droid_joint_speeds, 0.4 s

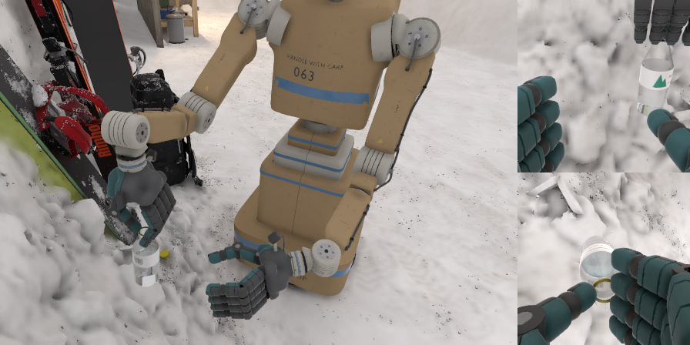R joints 51 19 72 20 -110 -98, 653 -259 539, 1 -1 -100, -30 95 -1, 15, tips 0 -22 179, 43 18 183, 14 18 183, -14 18 183, -43 18 183. L joints 30 -1 56 92 -48 -14, 655 -44 460, 53 -84 -15, -85 -53 1, 99, tips 0 64 180, 43 -61 183, 14 -61 183, -14 -61 183, -43 -61 183. Torso joints 209. Camera 1102 227 1112, -77 -32 -55, -41 91 5

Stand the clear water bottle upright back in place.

[-0.40, 0.19, 0.44, -0.12, 0.00, 0.08, 1.00, 0.000, 0.000, 0.000, 0.000, 0.000, 0.000, 0.000, 0.000, 0.000, 0.000, 0.000, 0.000, 0.000, 0.000, 0.000, 0.00, 0.00, 0.00, 0.00, 0.00, 0.00, 0.36, 0.000, 0.000, 0.000, 0.000, 0.000, 0.000, 0.000, 0.000, 0.000, 0.000, 0.000, 0.000, 0.000, 0.000, 0.000, 0.000]
